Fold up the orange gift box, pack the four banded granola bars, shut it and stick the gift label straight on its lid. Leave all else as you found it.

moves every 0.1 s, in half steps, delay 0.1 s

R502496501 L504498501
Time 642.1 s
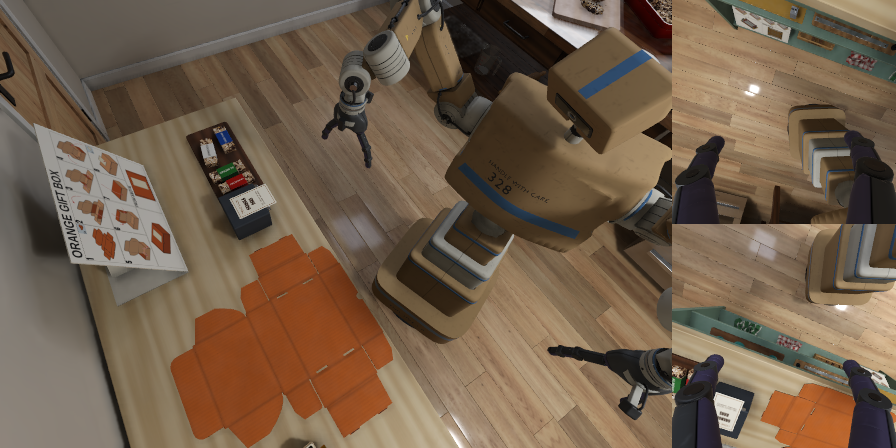C561 R514677403500600500579500439126t500426646i500574647e548606448 L635677266500600500421500562126t500575646i500426647e675613305

B502500497
R504498501 L503500503 B508499490
B517498480
B524497471
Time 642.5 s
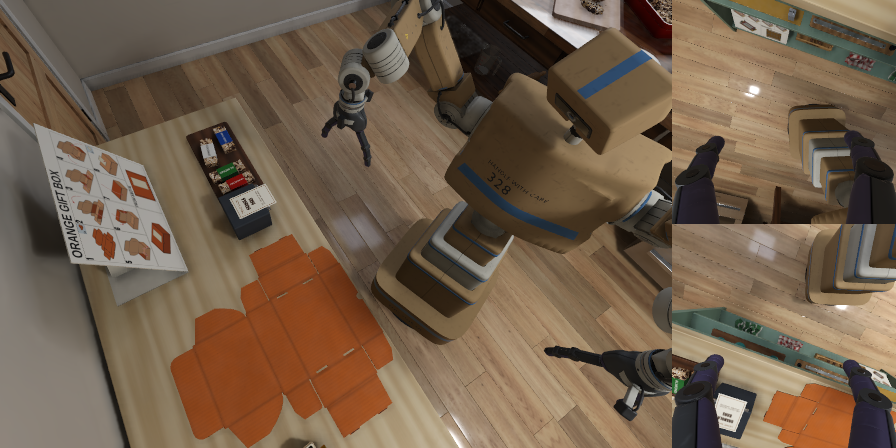C561 R513677405500600500577500436126t500426646i500574647e547606448 L629677264500600500423500564126t500575646i500426647e670613301

B531496463
B536495456
B540494451
B541493450
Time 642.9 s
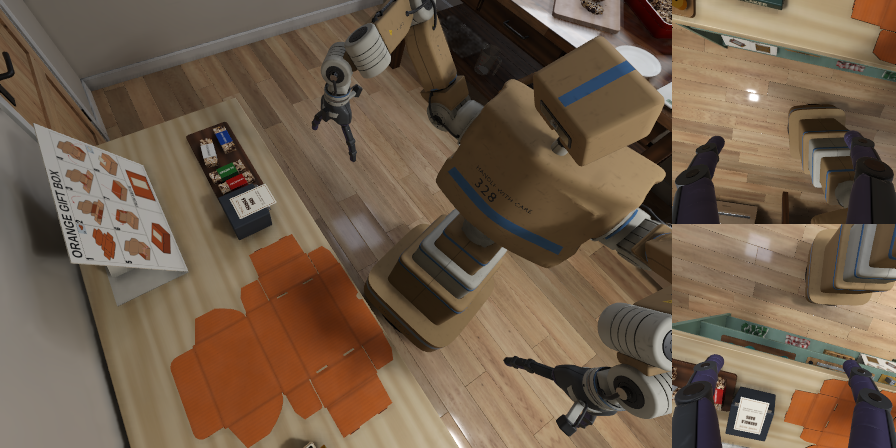C561 R503677412500600500568500427126t500426646i500574647e543607451 L601678257500600500432500573126t500575646i500426647e646613289

B542493449
B540494452
B536495456
B530496463
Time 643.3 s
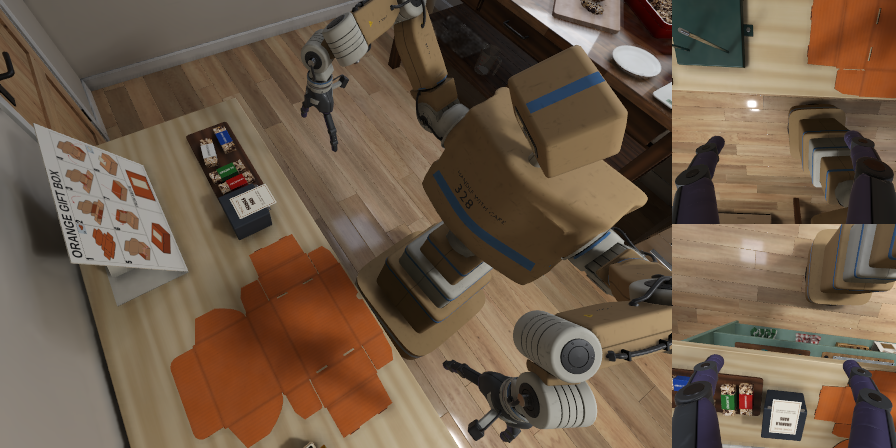C561 R493678421501600500557500418126t500426646i500574647e539607455 L568678254501600500443500582126t500575646i500426647e618613280

B524497470
B517498479
B508499490
hold
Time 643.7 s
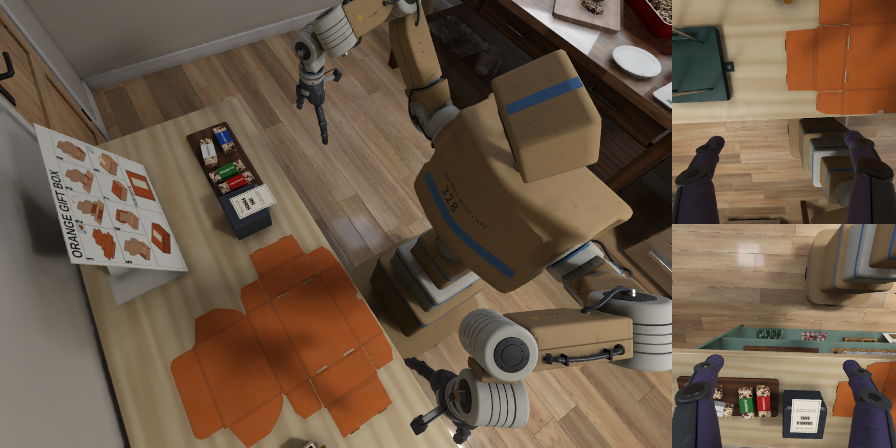C561 R490678426501600500552500414126t500426646i500574647e538607457 L553677255501600500448500586126t500575646i500426647e605613277

hold
hold
hold
hold
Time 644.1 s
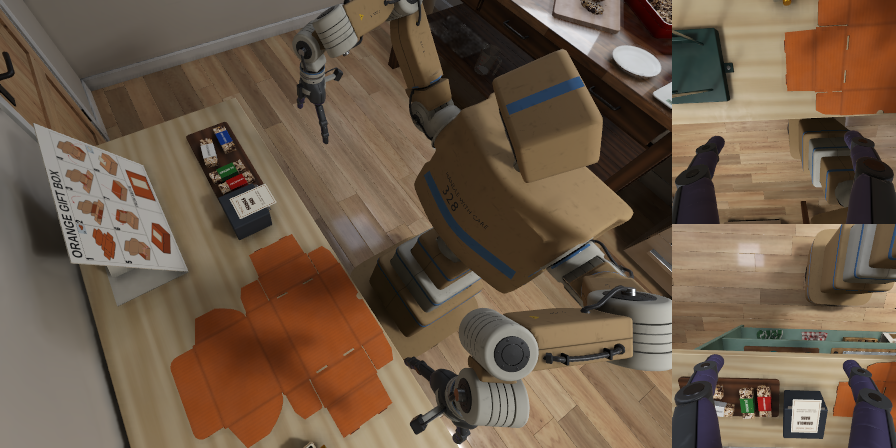C561 R490677426500600500552500414126t500426646i500574647e538606456 L554677255500600500448500586126t500575646i500426647e605613277

hold
hold
hold
R504490499e498492494 L504492501e497492505
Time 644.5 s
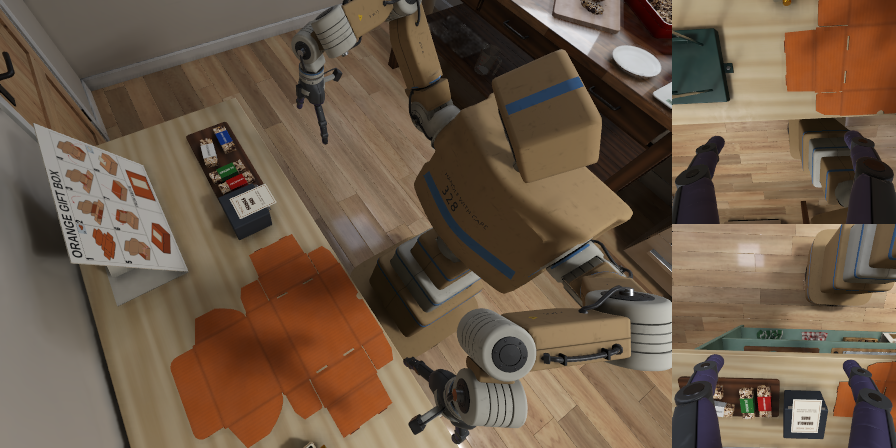C561 R490677426500600500552500414126t500426646i500574647e538606456 L554677255500600500448500586126t500575646i500426647e605613277

R504476499e502474491 L504478501e503472510
R504458499e505456490 L504460501e501460510
R504448501e507448488 L504448501e495458510
R502446501e504448486 L504448499e484466511
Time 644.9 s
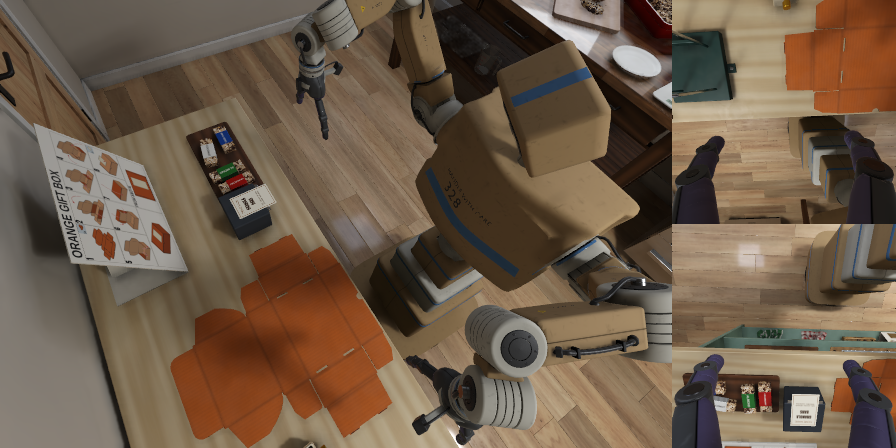C561 R490670427500600500552500414126t500426646i500574647e539598455 L554670255500600500448500586126t500575646i500426647e606605279

R502448499e502452487 L502452499e483470507
R501458498e496458493 L502460499e492466502
R502478499e490472501 L504478499e500470494
Le498488494
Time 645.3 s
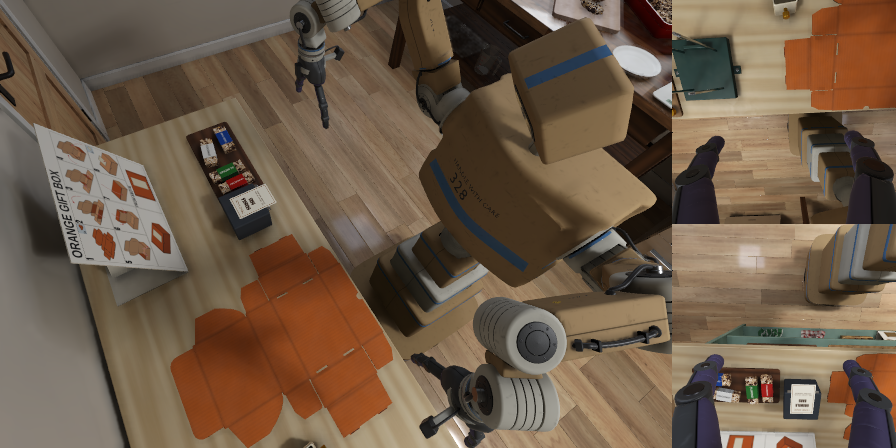C561 R490662426500600500552500414126t500426646i500574647e540589454 L554662255500600500448500586126t500575646i500426647e605597279

hold
R504496499
hold
hold
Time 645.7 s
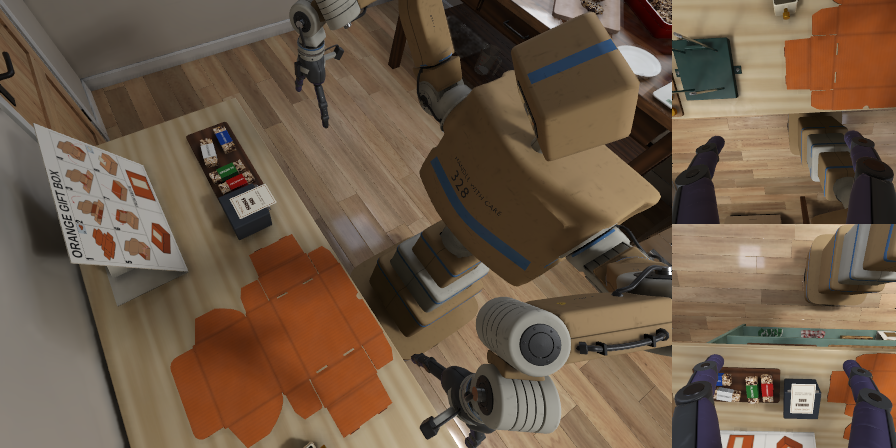C561 R490662426500600500552500414126t500426646i500574647e540589455 L554662255500600500448500586126t500575646i500426647e605597278

hold
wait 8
R503496495t500512500i500488500 L491510496505466505500t500495500i500505500e497512488
R502496491 L477522494512432511500e502516470
R501498487t500510499i500490499 L471526492512418513500t500495500i500505500e505522461
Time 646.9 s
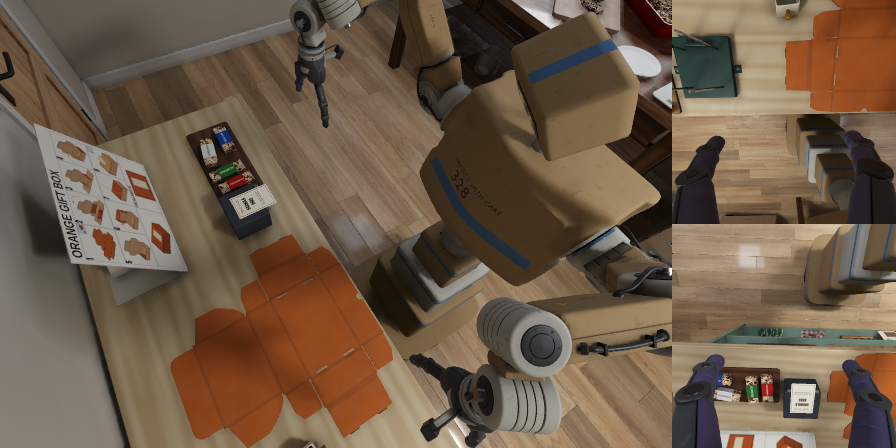C561 R490662426500600500552500414117t500433647i500566647e539589454 L552663254498600502435497576126t500571646i500429647e606599276

R502498487t500507499i500490499 L470526490512416513500t500496500i500504500e508526456
R503496489t500506500i500489500 L471526492512418513500i500505500e512528455
R502496491t500506500i500488500e487506491 L472526496515418515500t500497500i500504500
R502496491t500506500i500489500e485508492 L474524495513418515500t500497500i500504500
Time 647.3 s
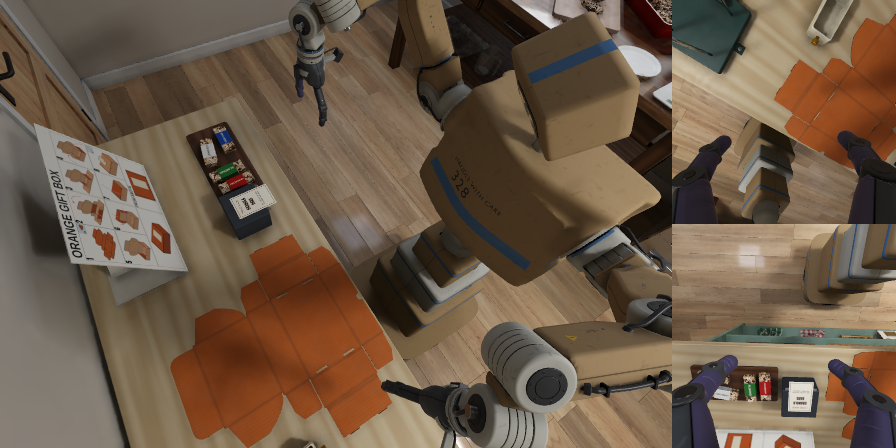C561 R490662423500600500552500414094t500443646i500553647e538589453 L544670253486599507404485523114t500566646i500435647e608604266

R501498489t500507500i500495500e487504491 L474526495512418513500t500497500i500504500
R501498489t500508500i500496500e489502491 L472526498514416513500t500497500i500504500e510526470
R501498489t500503500i500499500e489502491 L471528500514416513500t500497500i500504500
R502498491t500502500i500488499e490502488 L467536501515418516500t500497500i500504500
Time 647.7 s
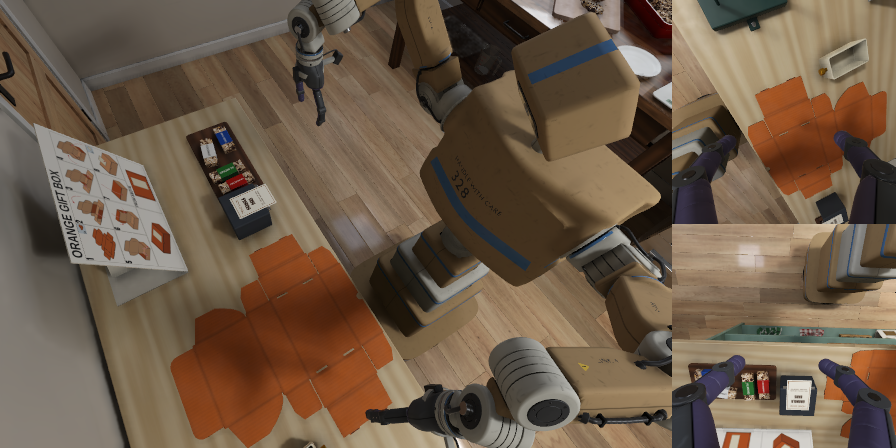C561 R489662421500600500552500414077t500452646i500545647e536590452 L537676252473596503410476462105t500562646i500440647e611610258

R502496491t500501500i500499500e490502488 L461544501518418520500t500497500i500504500
R501496489t500503500e490504488 L457550502521420523500t500497500i500504500
R501498489t500506500i500493500e488504489 L456552506521420523500t500497500i500504500
R502498491t500514499i500479497e488504489 L457554510519420524500t500497500i500504500
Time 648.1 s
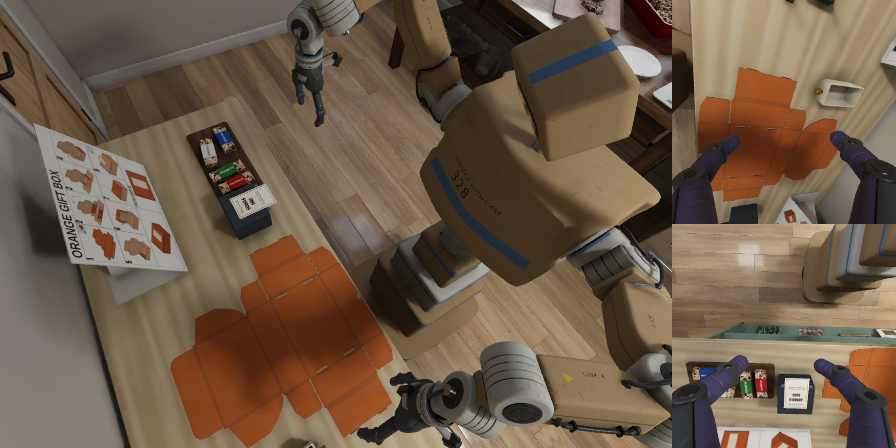C561 R489662419500600500552500414072t500454646i500542647e535591451 L528686252460592496452475416097t500558646i500445647e610621253

R502498491t500501500i500503500e488502489 L458556512519420524500t500503500i500504500
R502498491t500496500e488502489 L458556512519420524500i500504500
R501498489e488504489 L458554512519420524500i500504500
R500498492e488504489 L457554510520420526500i500505500
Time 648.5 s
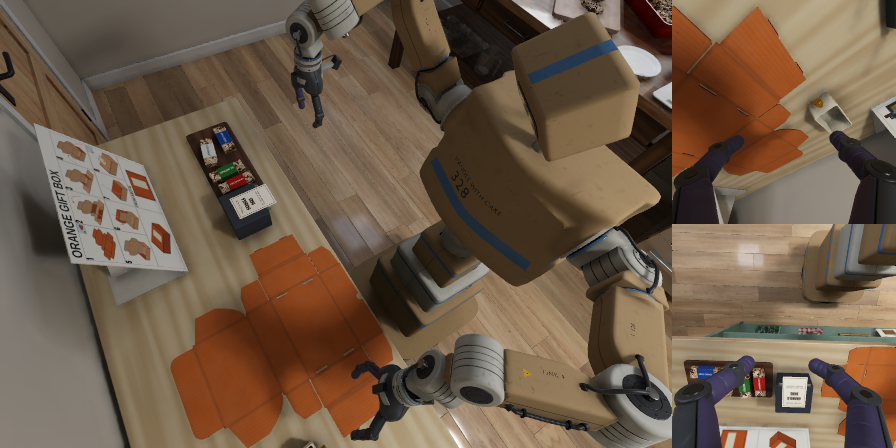C561 R488662417500600500552500414067t500457646i500541647e533591450 L518698254452586482511486402094t500560646i500449647e602631254

R502496491e490504488 L459552510519426524500i500505500
L475530507513454515500i500505500
R504498499 L495506504504484505500i500505500
Li500505500
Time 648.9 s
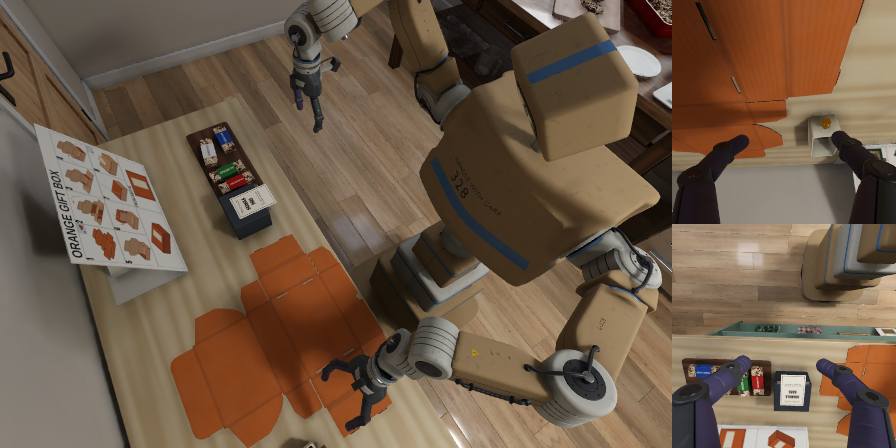C561 R488662415500600500552500414071t500456646i500544647e533592449 L510707255451582470552500415089t500561646i500455647e594637259

Li500505500
L504498499i500505500
Li500505500
R504496499 L504498499i500505500
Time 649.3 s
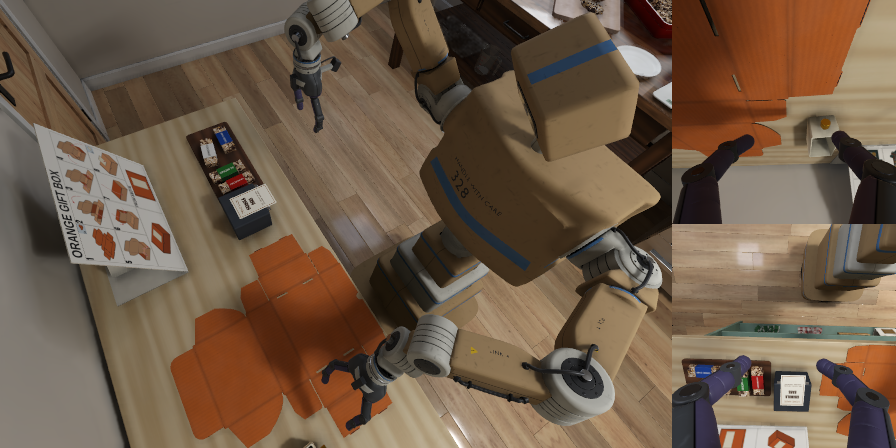C561 R488662415500600500552500414071t500456646i500544647e533592449 L511707255451582470552500415083t500561646i500461647e594637259

R506494498 L506496498i500505500
Li500505500
Li500505500
Lt500499500i500505500
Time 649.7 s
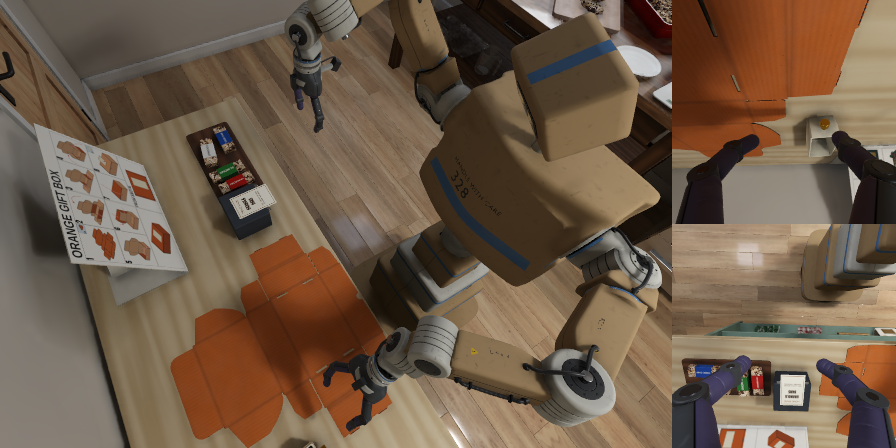C561 R488661415500600500552500414071t500456646i500544647e533591449 L511707255451582470552500415078t500561646i500467647e595637259

Li500505500
R502498501 Li500505500
R502496506498502501500 Li500506500
R496494514494506502500 Li500506500
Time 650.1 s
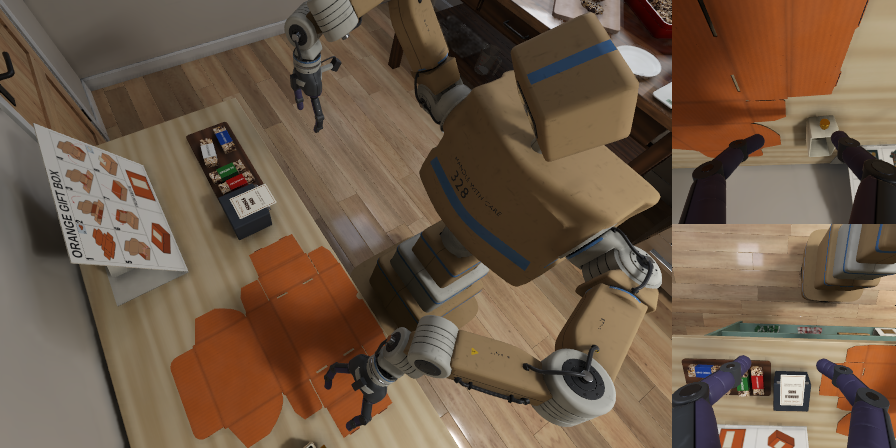C561 R488661415500600500552500414071t500456646i500544647e533592450 L511707255451582470552500415071t500560646i500472647e595637259

R490494522488512503500 Li500505500
R486494531485518504500e506512542 Li500506500
R482496540481520505500e511516553 Li500506500
R480500545474524505500e514526565 Li500506500
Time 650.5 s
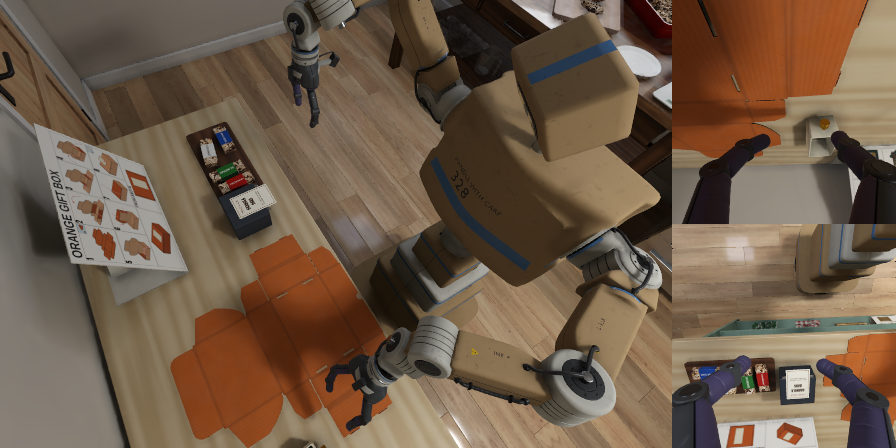C561 R485661421498600491543493410071t500456646i500544647e535594459 L511707255451582470552500415064t500560646i500479647e595637259

R478508548470528504500e515538573 Li500506500
R478514546466530504500e512552580 Li500506500
R478524540461530501500e510566580 Li500506500
R477536527456528500500e507580577 Lt500489500i500504499
